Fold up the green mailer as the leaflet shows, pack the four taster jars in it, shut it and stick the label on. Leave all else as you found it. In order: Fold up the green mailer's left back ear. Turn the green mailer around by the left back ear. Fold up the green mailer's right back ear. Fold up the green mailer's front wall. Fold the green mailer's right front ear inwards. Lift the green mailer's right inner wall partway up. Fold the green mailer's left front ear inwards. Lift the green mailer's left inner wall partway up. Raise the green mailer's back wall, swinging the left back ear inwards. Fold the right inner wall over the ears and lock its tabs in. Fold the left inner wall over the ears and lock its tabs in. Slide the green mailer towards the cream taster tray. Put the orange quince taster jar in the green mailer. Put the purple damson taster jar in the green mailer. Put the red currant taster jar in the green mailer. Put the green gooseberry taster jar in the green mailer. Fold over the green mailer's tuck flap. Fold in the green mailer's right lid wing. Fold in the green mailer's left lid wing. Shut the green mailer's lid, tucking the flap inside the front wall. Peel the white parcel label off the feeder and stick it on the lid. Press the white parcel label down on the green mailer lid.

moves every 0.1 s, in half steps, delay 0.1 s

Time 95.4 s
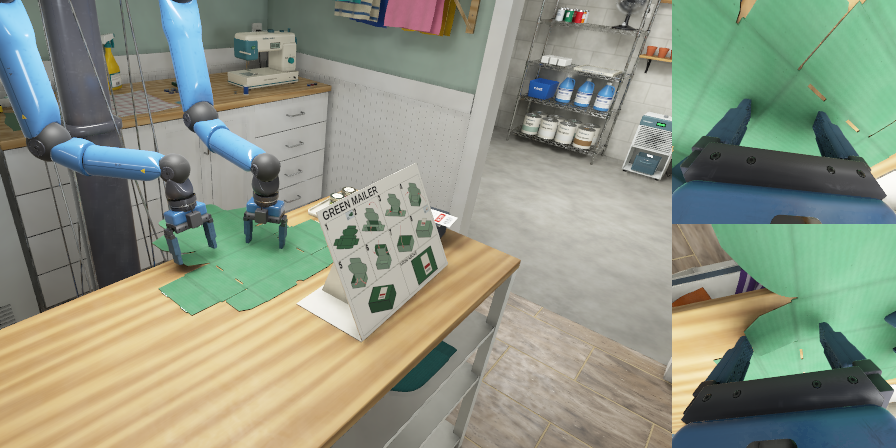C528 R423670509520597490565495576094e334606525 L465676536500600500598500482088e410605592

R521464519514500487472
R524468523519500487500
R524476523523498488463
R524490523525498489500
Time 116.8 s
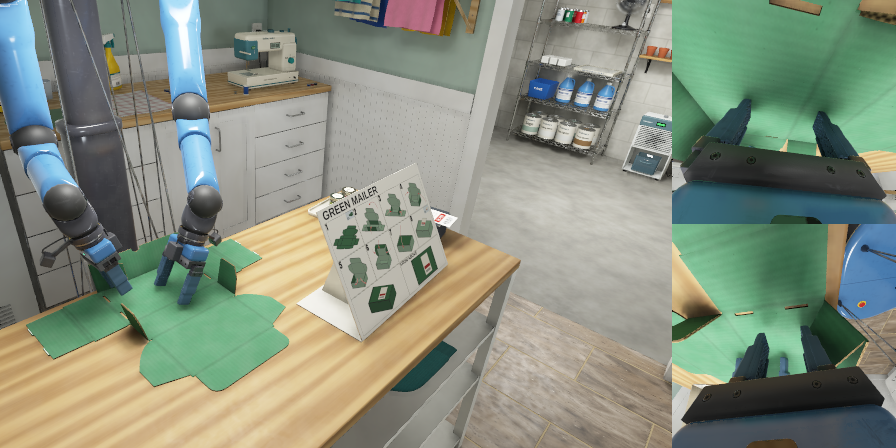C528 R392670468531595508428518568046e325607523 L418674470470589465576500435088e412591559

R516490438498500503510
R517466409496500507500
R505454409496506511500
R483470419508540514500
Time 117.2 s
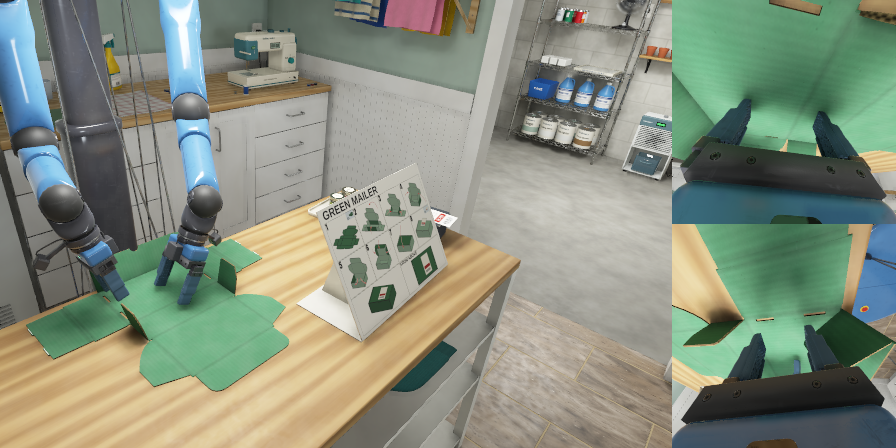C528 R393665456529596506428517568056e329607518 L418674470470589465576500435088e411591559

R461494430517578514538
R453508441519596515500
R452514450519600515500
R455518458517600514500
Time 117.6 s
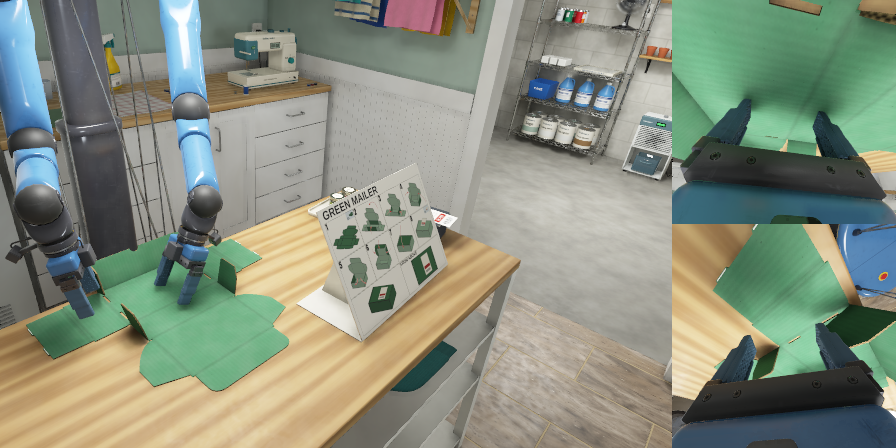C528 R384663443520598503477502597092e332605510 L418674470470589465576500435088e412591559

R457520467514600515500
R456522468513600514500
R459522470511592513500
R477516480507558508500
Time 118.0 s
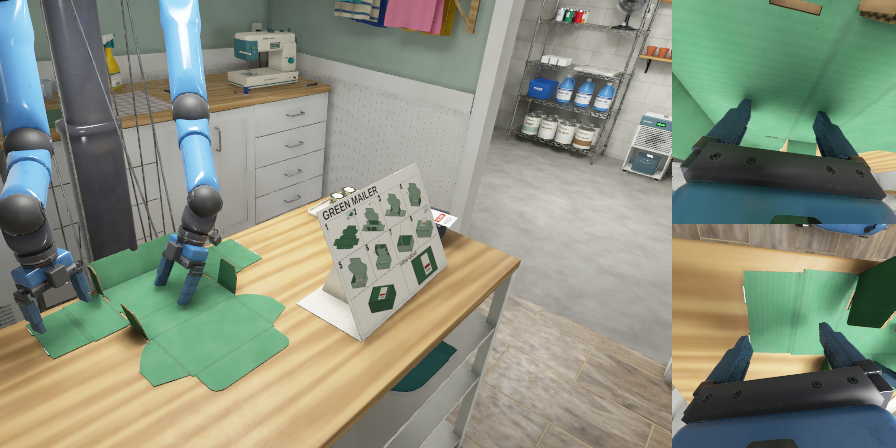C528 R374666436512599501551493586094e332604507 L418674470470589465576500435088e412591559

hold
hold
hold
R503504495
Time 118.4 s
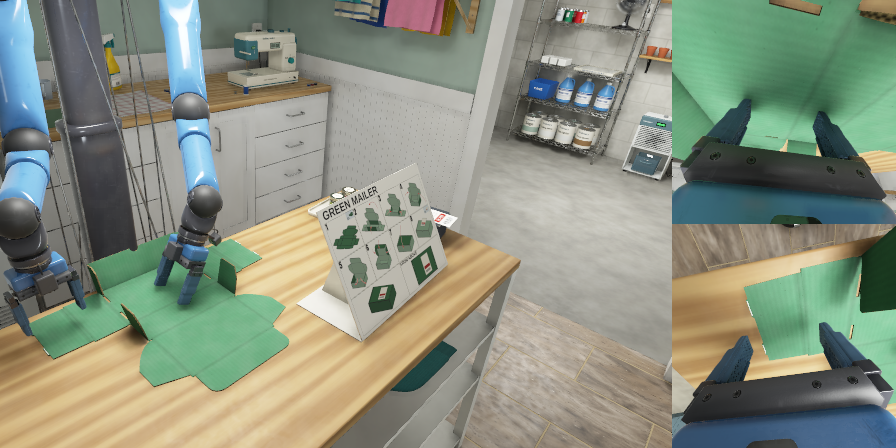C528 R372667435510600501565493576094e332604506 L418674470470589465576500435088e412591559

hold
R500506496
hold
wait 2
R504524493503500504500
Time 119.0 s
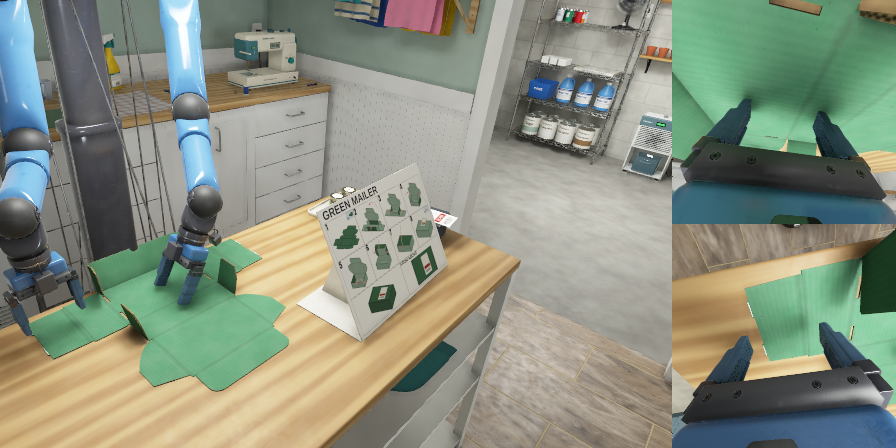C528 R371667435510600501564493576094e332604506 L418674470470589465576500435088e412591559

R506540494506500506500
R505538496508500507500
R505530496505498507500
R505524498504498505500
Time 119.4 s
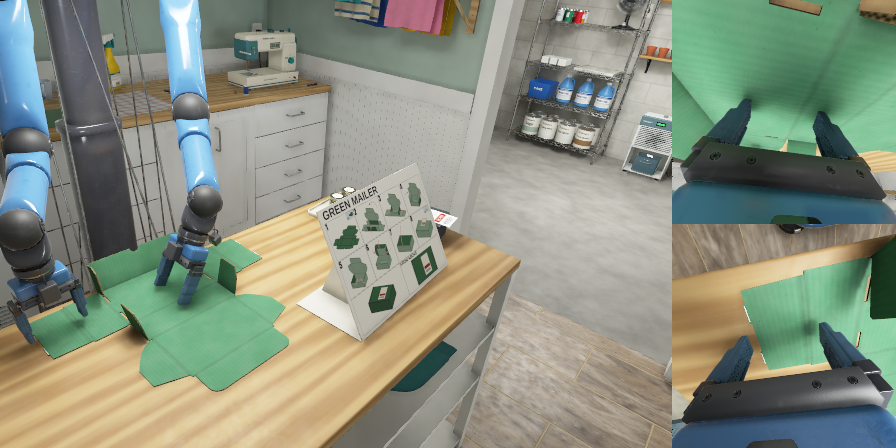C528 R372673435506600504565493576094e334603503 L418674470470589465576500435088e412591559

R508516498
R509510500
R512510502
R511510504
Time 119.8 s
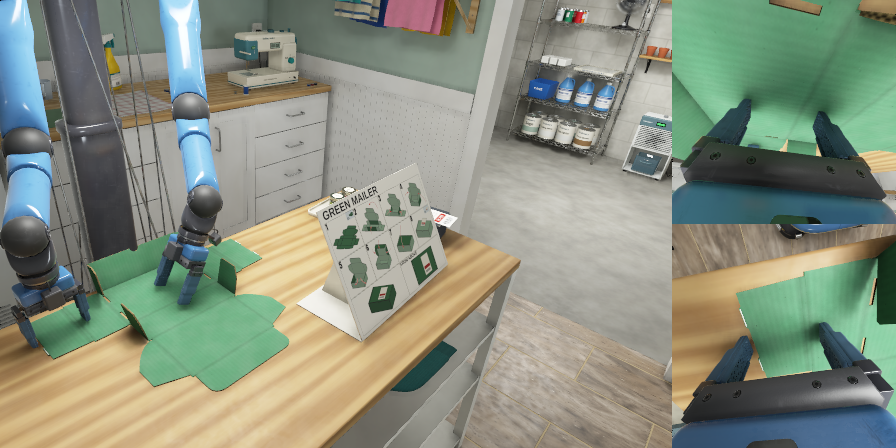C528 R372676436504600505565493576094e335603502 L418674470470589465576500435088e412591559

R511508504 L495536504
R510506503502500497500
R508502502500500496500
R508498502498500492500
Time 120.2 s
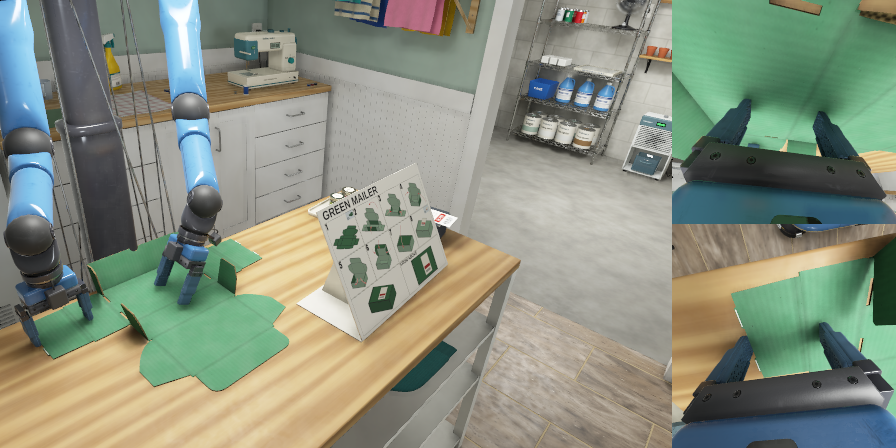C528 R373676437504600504565494576094e335603503 L418674470470589465576500435088e412591559

R508494502493500487500
R508490502489500482500
R508486502487502481500
R509480505493502480500
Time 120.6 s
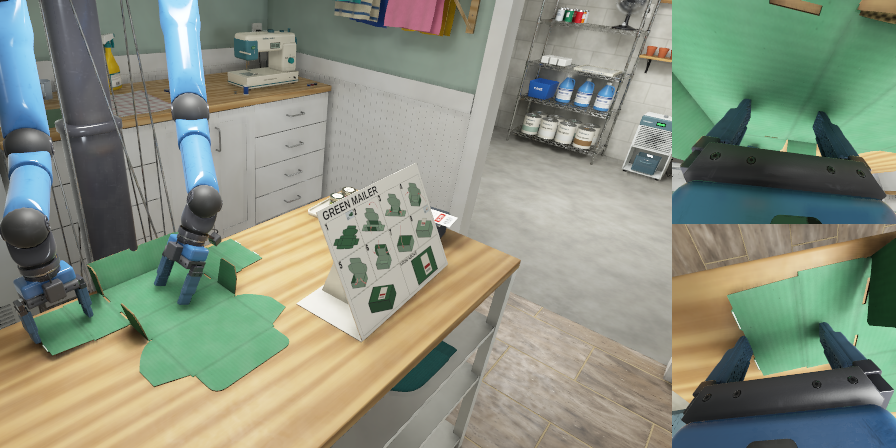C528 R373673437512599497564494576094e331605509 L418674470470589465576500435088e412591559

R511476509499500481500
R514474512503500486500
R519472515508500491480
R523474520516500493500
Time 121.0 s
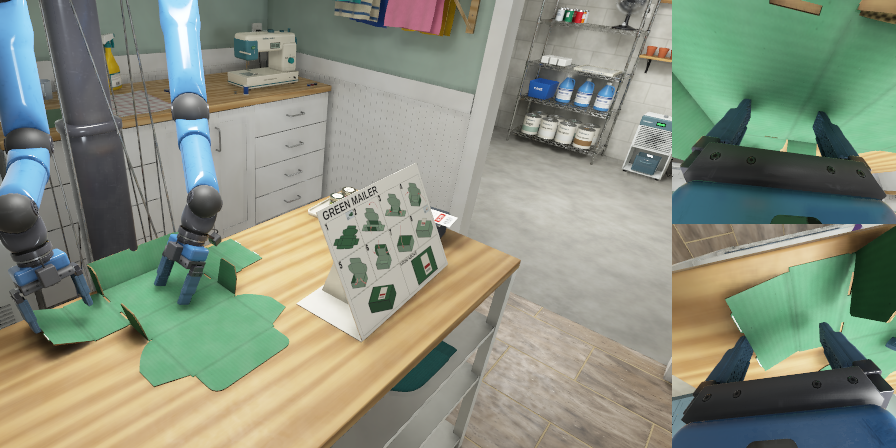C528 R374667438525596492564490576094e328606515 L418674470470589465576500435088e412591559

R524480523521500491460
R521488519521498491460
R516494509519498490460
R508506498517498491460
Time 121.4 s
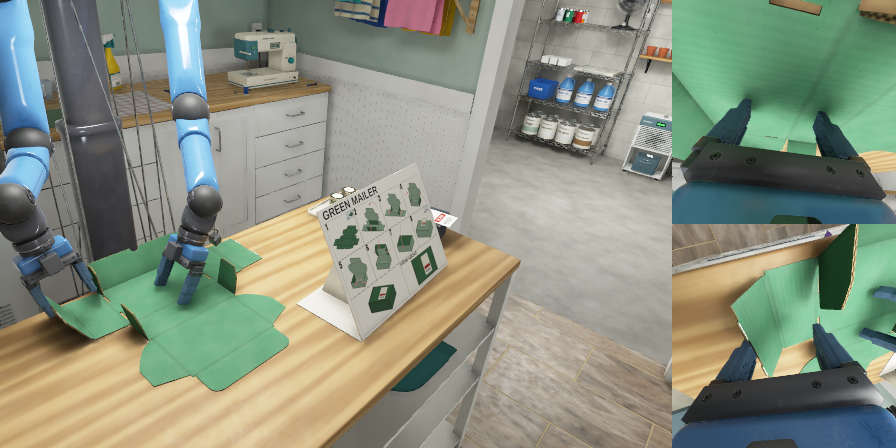C528 R378661443530595503563478574070e328606514 L418674470470589465576500435088e412591559

R500516488512500491460
R487518474509500491468
R477518464507500495500
R483514472
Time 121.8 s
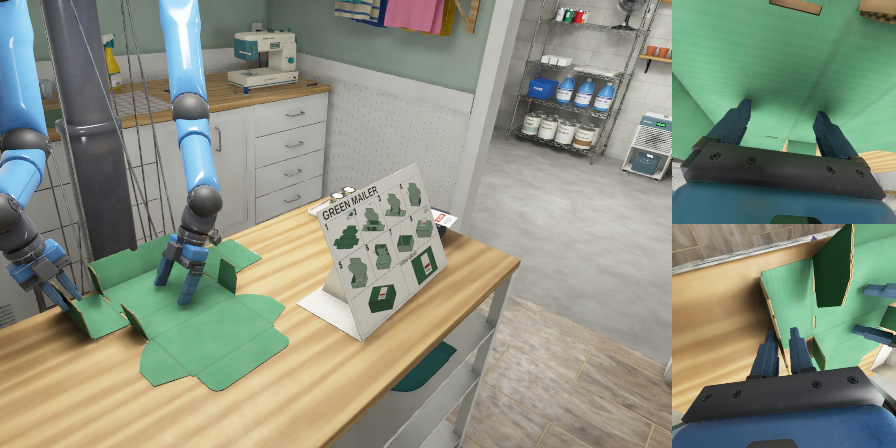C528 R377663441537592511561467572013e329605509 L418674470470589465576500435088e412591559

hold
hold
R504504493500500500492
hold
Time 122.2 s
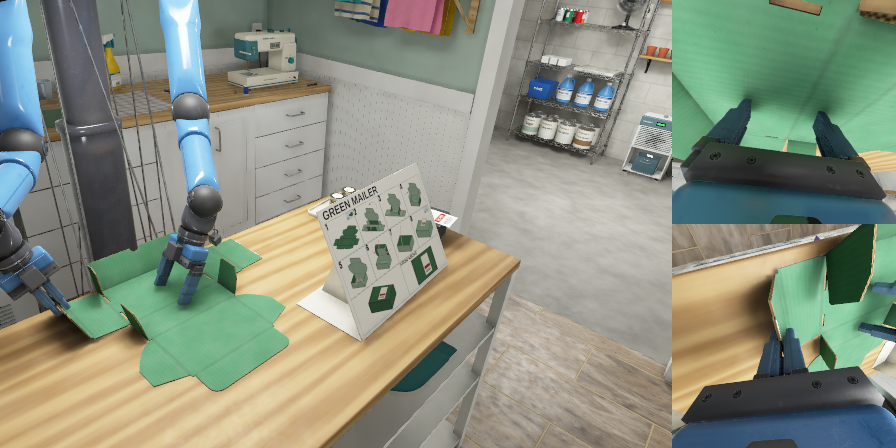C528 R374664438538592512561465571009e329605506 L418674470470589465576500435088e412591559

R505502496499500502500
R507488499493500508500
R511476504488500514500
R517470507485500514500
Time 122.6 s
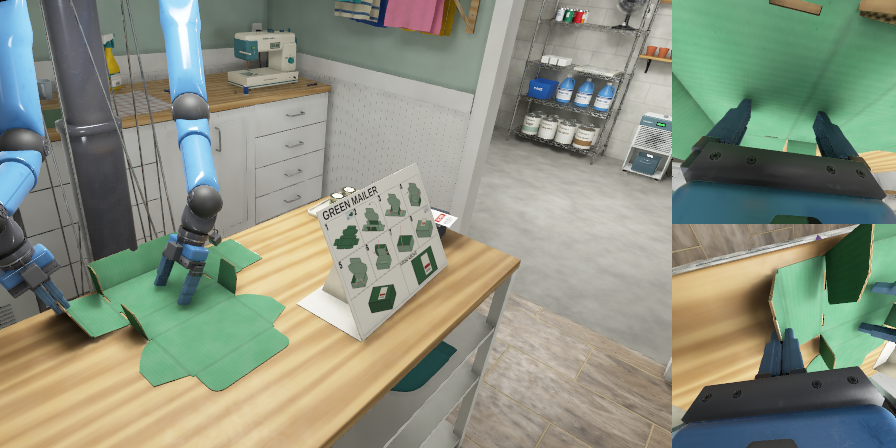C528 R374662439536593510561469572006e329605508 L418674470470589465576500435088e412591559

R519466511485500514500
R523464515482500515500
R526466519481498517500
R528470523481498517500
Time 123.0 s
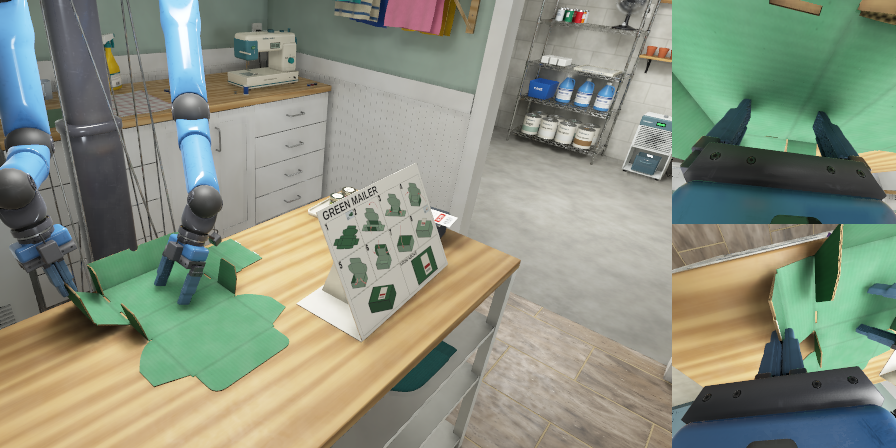C528 R378654443525597497564486575006e328606514 L418674470470589465576500435088e412591559

R532474525482500515500
R534478529482500515500
R535480531481498517500
R535486531484498516500
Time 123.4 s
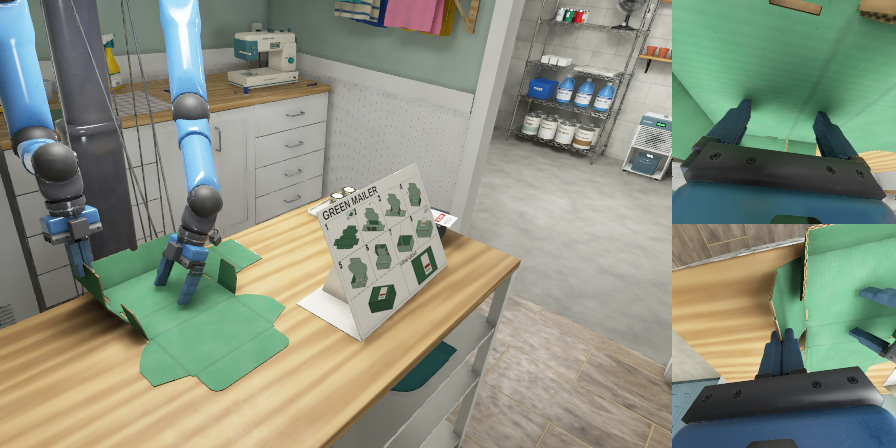C528 R384647450512598482565506576006e328607520 L418674470470589465576500435088e412591559

R533492528486500513500
R522494514492500507500
hold
R503496495502500501500
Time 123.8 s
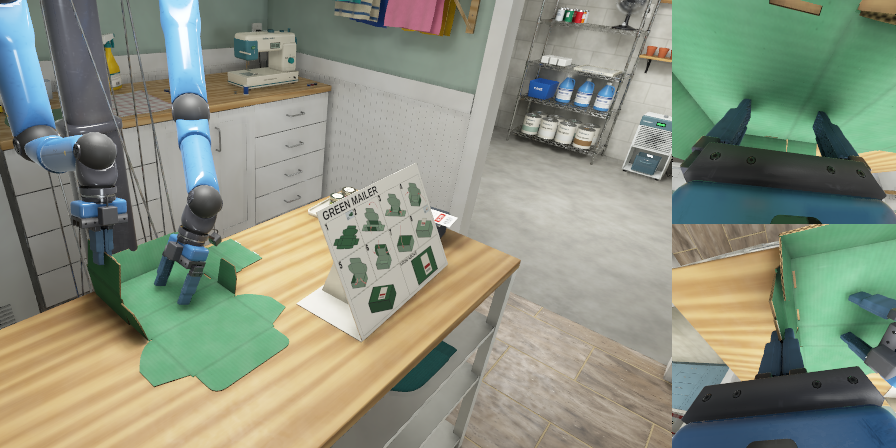C528 R390646457503596471563520575006e328607522 L418674470470589465576500435088e411592559

hold
hold
R492500482506500497520
R483494470512500491538 L494532503501500498500
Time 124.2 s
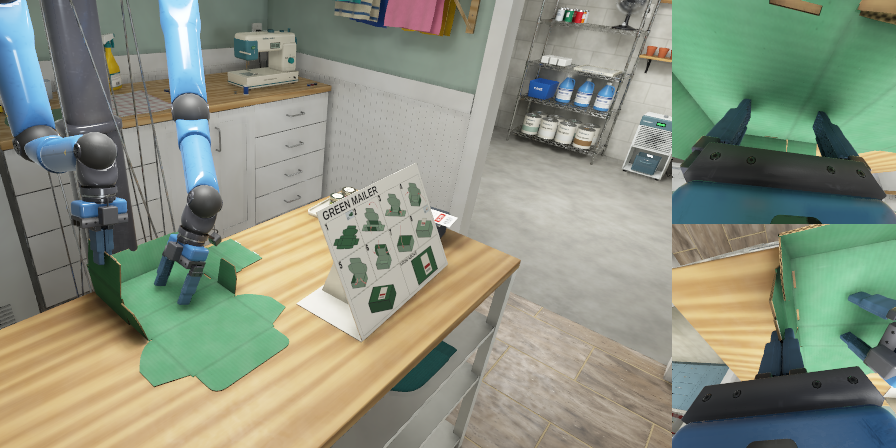C528 R390645456503596471563520575006e328607522 L418674470470589465576500435088e411592559

R489470475515500490500 L484512491
R500448488514500492540 L475490484501498498488
R521472512513500498540 L484470507501498494500
R538514530514500503540 L506440533501496489500
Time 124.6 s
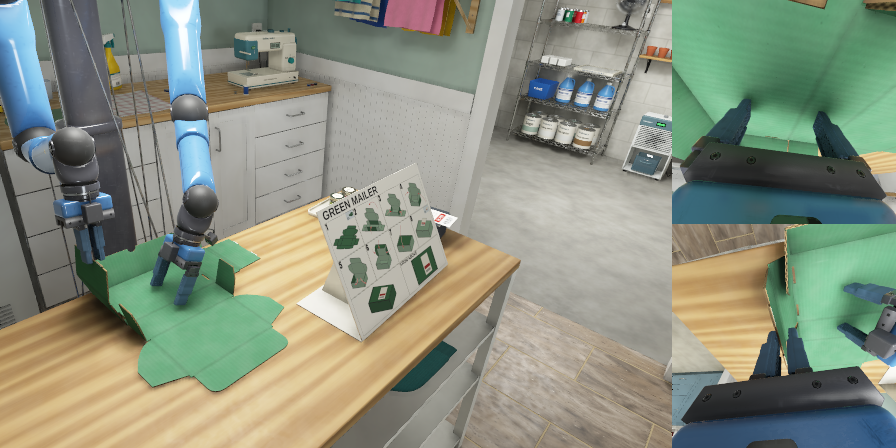C528 R388640452511598481564508576022e329607519 L416674468470589466576501435088e410592559

R548534541515500506540 L512436560503496486500
R557546546517502507540 L514430572504496484490
R558560544517502507529 L514432586505496482500
R544578532 L506454600505496482500
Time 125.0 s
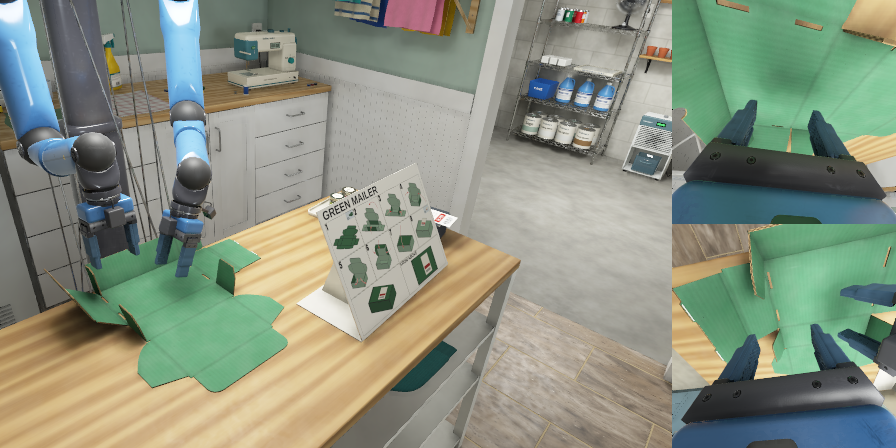C528 R398646460507599492565502576079e335606515 L418660479481592467578494438072e405601574

R528590520 L497476611505498482500
R514596517 L492488617507498483500
R508586514 L488494619507496483500
R504550509 L490496620505496482500
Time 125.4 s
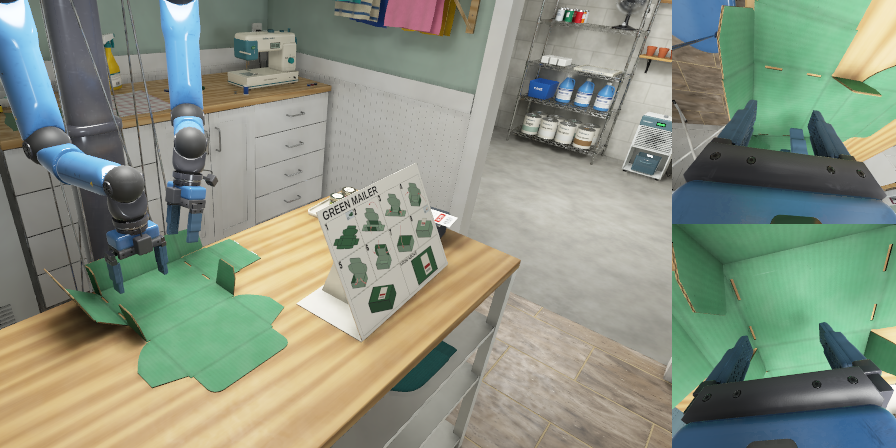C528 R405665465505600496565500576094e338605515 L418653502494595470578486439072e398607596

R501516503 L492494608504498484500
R499502502500500500500 L496496564503500490500
R498502499 L498500520
R499502497
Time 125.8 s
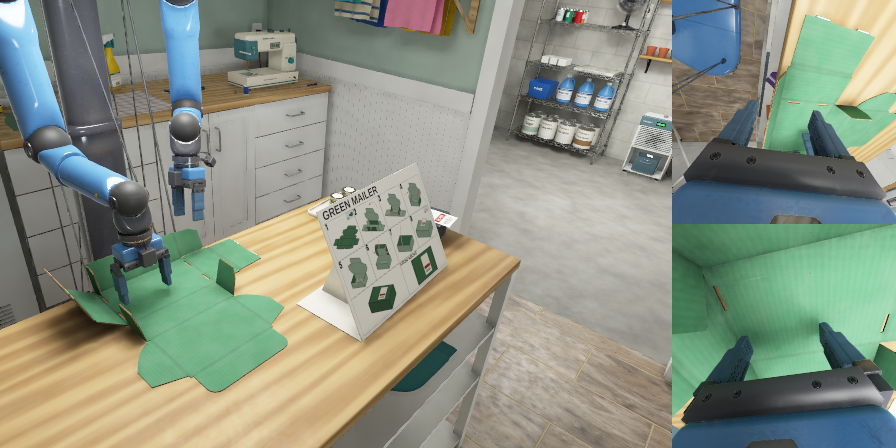C528 R406671467505600496565500576094e338605515 L416651523505596472577479440072e392607615

hold
L500500500
hold
R498498503 L500500504
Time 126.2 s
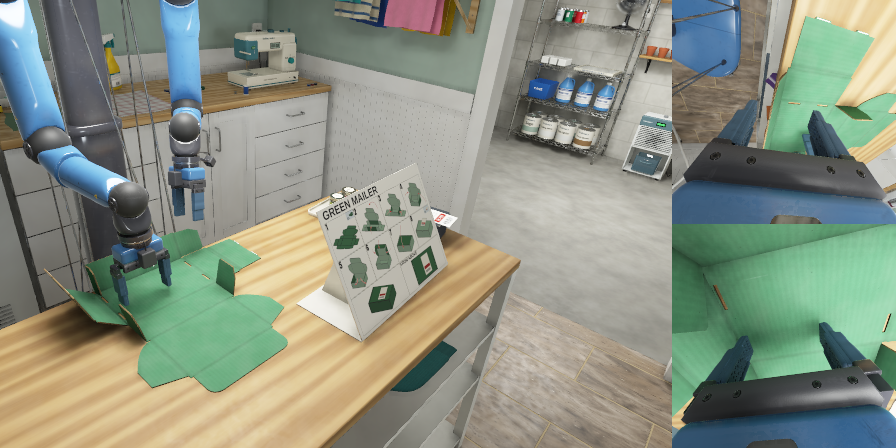C528 R406671466505600496565500576094e338605515 L416652523505596473577479440072e392607615

R497496505 L500500504
R497496505 L500500504
hold
hold
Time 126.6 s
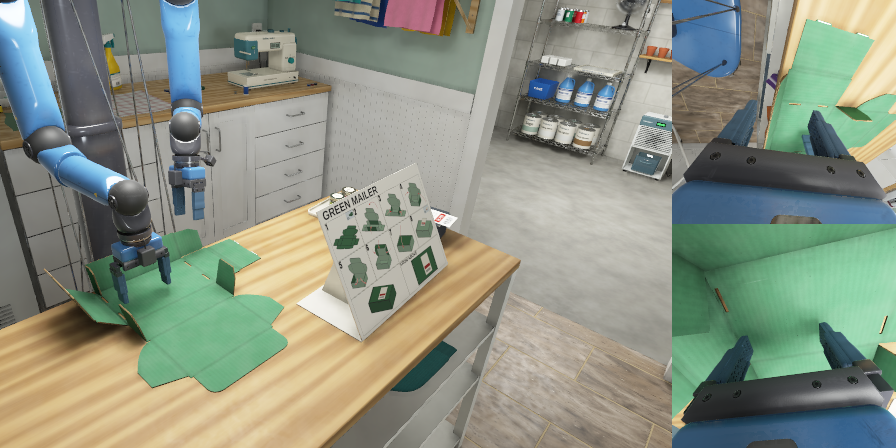C528 R405671467505600496565500576094e338605516 L416652524505596473577479440072e392607616

R499512497 L509514496502500501500
R497524496 L518532492
R497526496 L520546488
R500522500 L519554486500500500492
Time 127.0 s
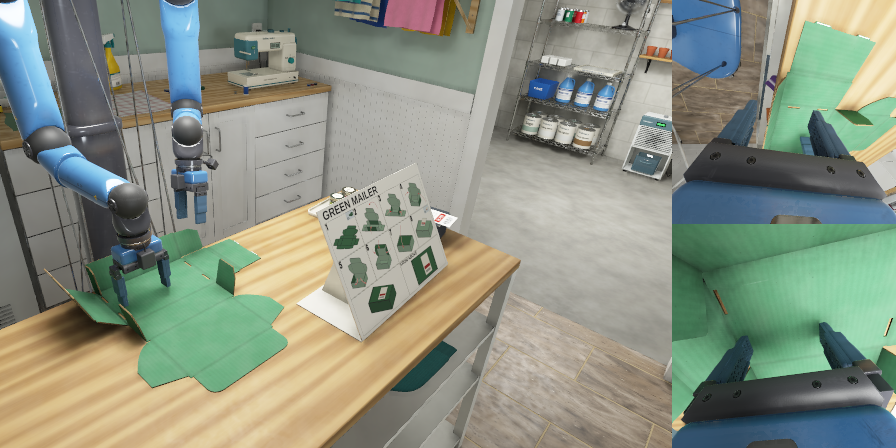C528 R405673467505600496565500576094e338605515 L418655523505596474577480439072e392607614

R500520500 L524558481
R500522500 L528554479498500499478
L531532481496500503500
R500522500500500500500 L535520478495500504494
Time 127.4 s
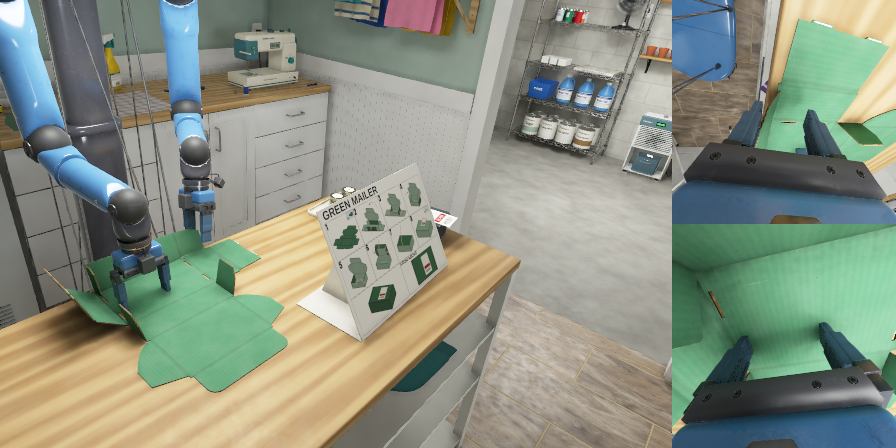C528 R405676466505600496565500576094e339605515 L422666520504596473577480439052e393607610

L537518466497500505500
L530496443494500506500
L508484429494500506500
R500522500 L486488419495500504500
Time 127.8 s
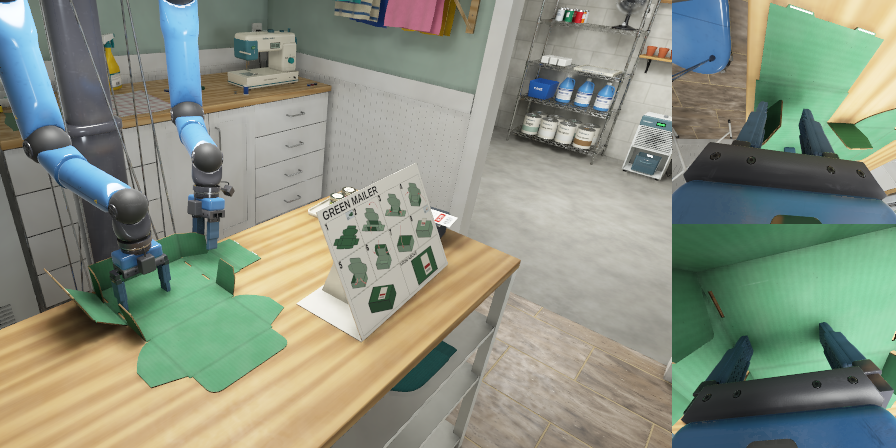C528 R405676466505600496565500576094e338605515 L428667512499595470578482440046e396607603

L462500424496500503500
L445516442
L438526472
L446528497500500500504
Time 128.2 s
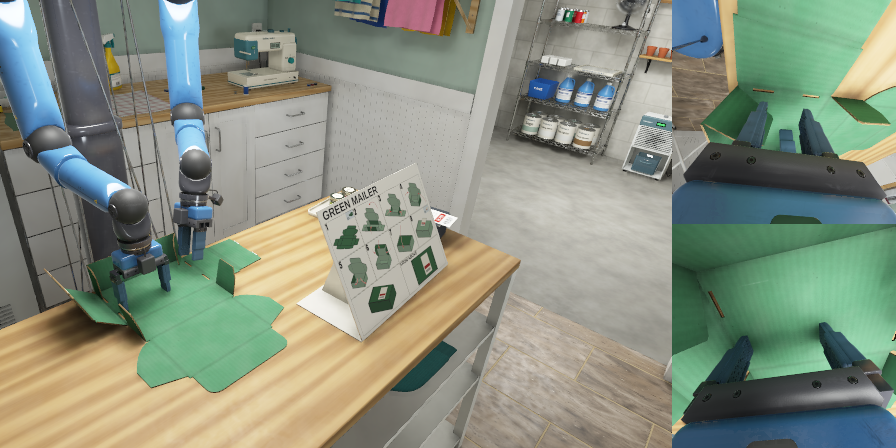C528 R405676466505600496565500576094e339605515 L421667497497594467578482440046e399606592

L502510501501500498500
L560486495504500497510
L585462495508500498500
L587452505512494500500
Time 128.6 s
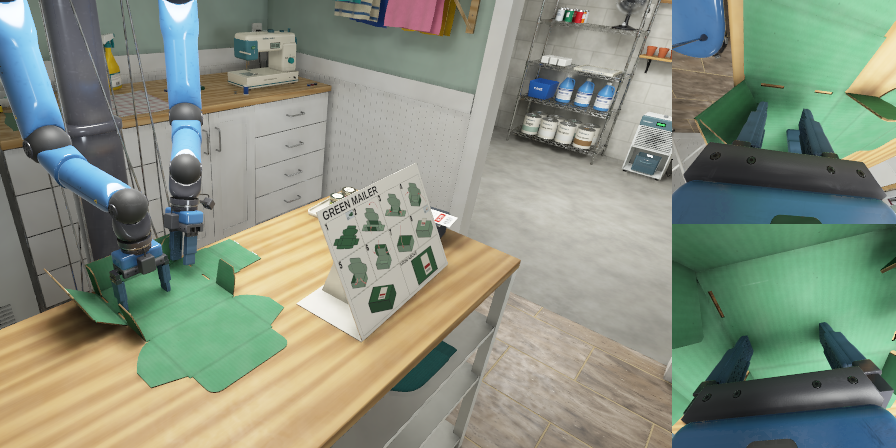C528 R405676466505600496565500576094e339605515 L420669497499595468578481440047e399606591

L574468528513460510500
L559492549513422519538
L547506556512404520500
L539512554512400520500
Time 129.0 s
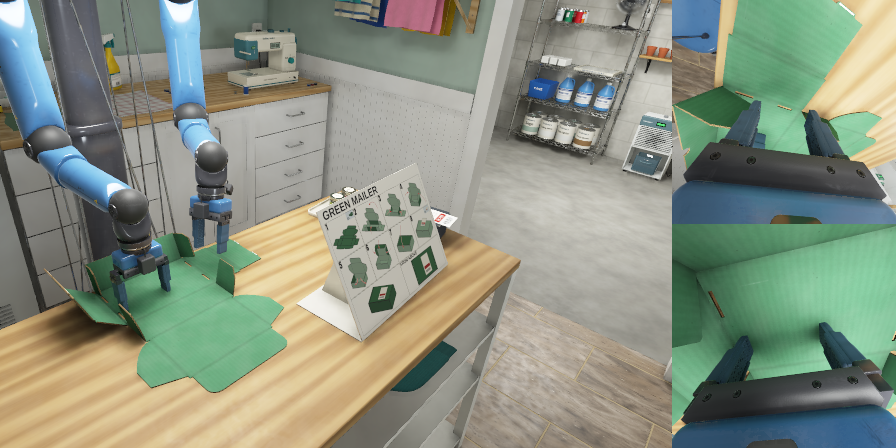C528 R405676466505600496565500576094e339605515 L436662503500597476593492465070e402605589

L532516550513400519500
L524518548512400516500
L520520546511400513500
L519518543509408512500
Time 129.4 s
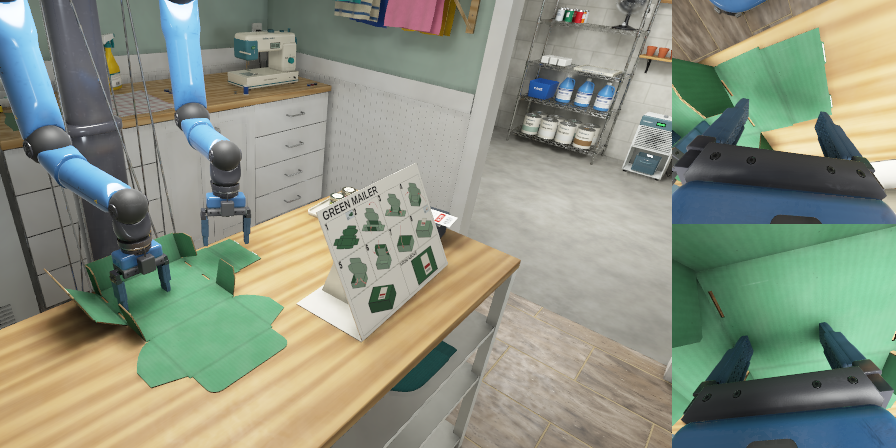C528 R405676466505600496565500576094e339605515 L442664515501599485591505540094e402606593

L512512527507444508500
L505506507503480502500
hold
L503502495
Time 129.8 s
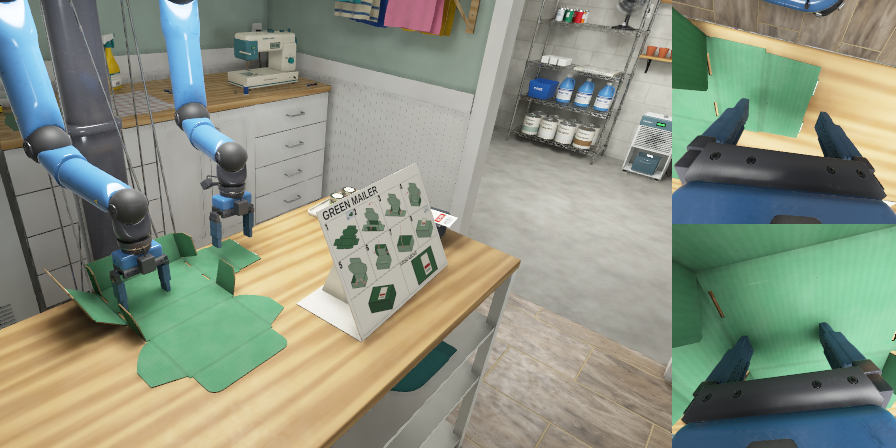C528 R405676466505600496565500576094e339605515 L444667522501599490564507576094e402606595

hold
hold
L503502495
L505504491
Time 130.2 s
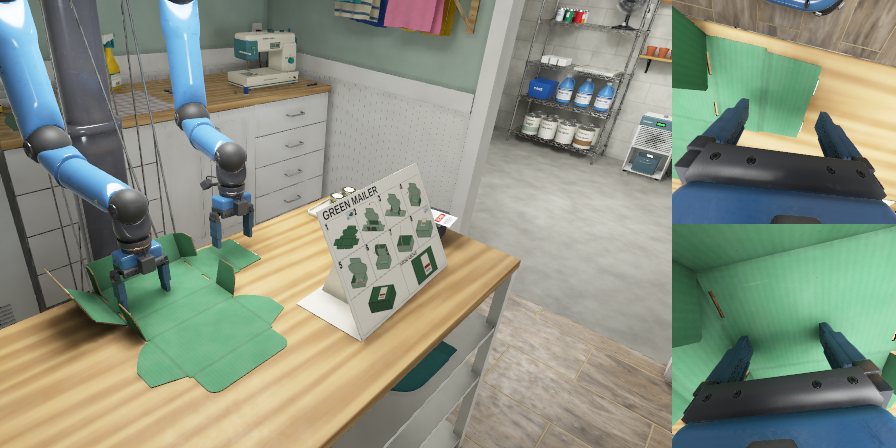C528 R405676466505600496565500576094e339605515 L444667522501600490565507576094e402606595

L507504492
hold
hold
L502506497
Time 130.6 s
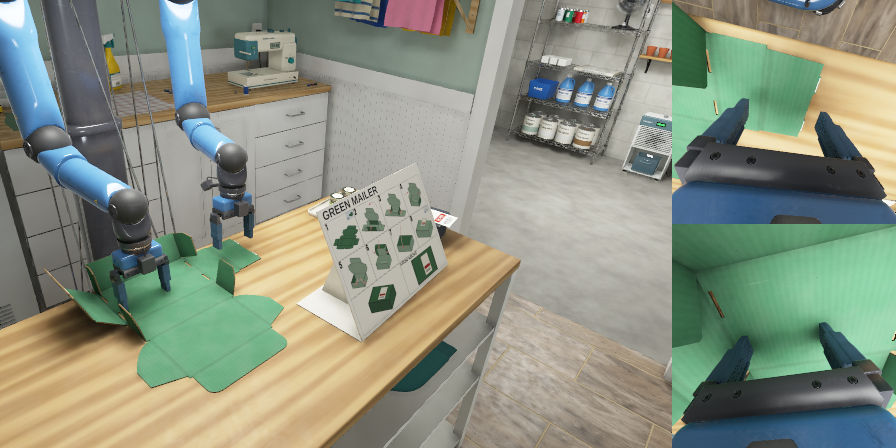C528 R405676466505600496565500576094e339605515 L445667521501600490565507576094e402606594

L501522494503500504500
L502536492505502507500
L504536493507502508500
L502528492507500508500
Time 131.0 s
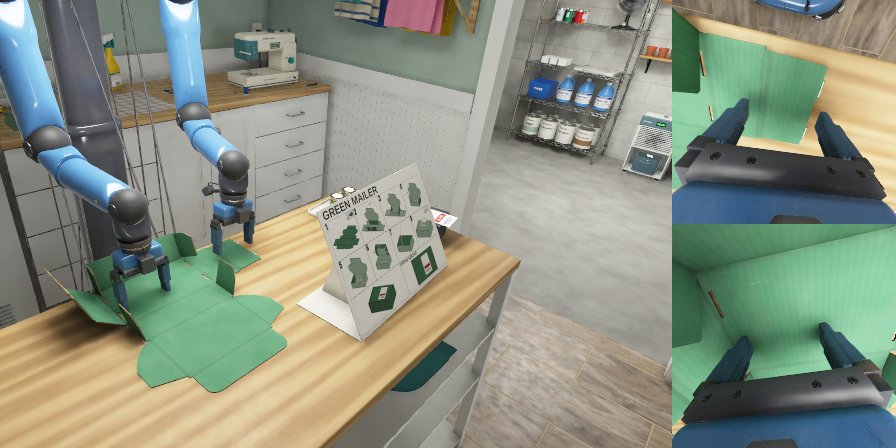C528 R405676466505600496565500576094e339605515 L445672520498600492565507576094e404606592

L499520493504500505500
L498514495
L497510494
L495506488
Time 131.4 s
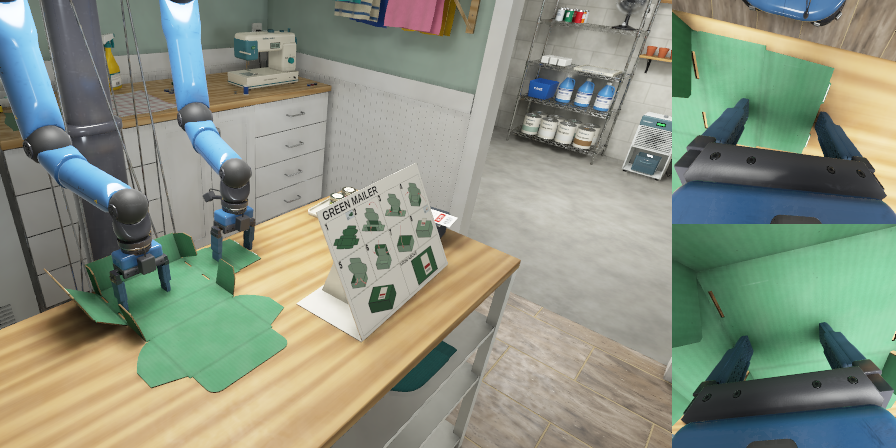C528 R405676466505600496565500576094e339605515 L445676520496600495565507576094e406605589

L493506487
L495504488
L497502489497500501500
L497498489494500499500
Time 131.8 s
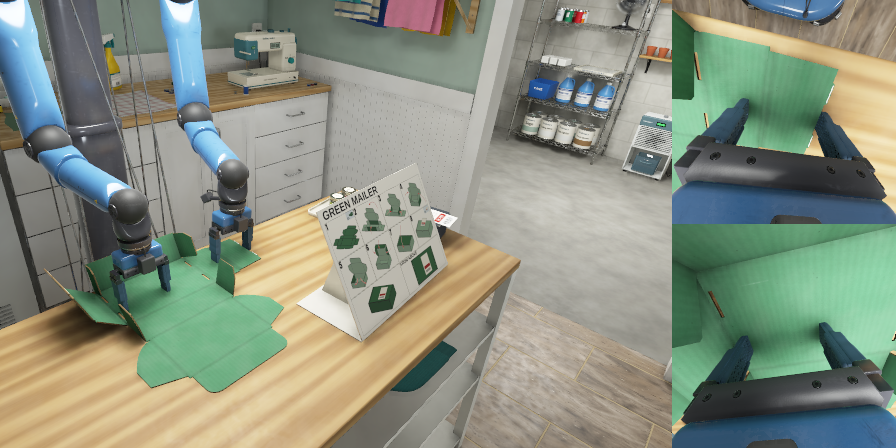C528 R405676466505600496565500576094e339605515 L444676519496600496565505576094e406605588

L497494489491500495500
L497490489487500490500
L495486488485500487500
L493480487483498486500
